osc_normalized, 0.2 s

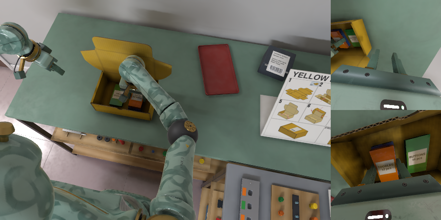R 551 -31 33, -3 2 -100, 1 100 2, 53. L 539 263 171, 17 -17 -97, 33 94 -11, 35. Base. Camera 141 -232 903, 40 8 -92, 20 -98 0

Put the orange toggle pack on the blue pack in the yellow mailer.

[0.003, -0.001, -0.010, 0.000, 0.000, 0.000, 0.26, 0.000, 0.000, 0.000, 0.000, 0.000, 0.000, 0.37, 0.000, 0.000, 0.000]
